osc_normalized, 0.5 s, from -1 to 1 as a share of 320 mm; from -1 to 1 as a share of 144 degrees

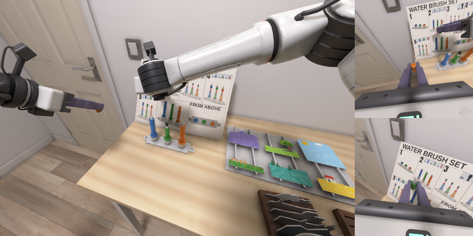R 642 -50 1040, 86 -8 -50, -10 -100 0, 19. L 582 176 1028, 63 -44 -64, -57 -82 0, 16. Base. Head -12 38. Camera 155 -18 1270, 77 -16 -62, -21 -98 0

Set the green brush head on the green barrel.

[0.001, 0.007, 0.000, 0.000, 0.000, 0.000, 0.80, -0.001, 0.005, -0.001, 0.000, 0.000, 0.000, 1.00, 0.016, 0.000, -0.020, 0.000, 0.000]
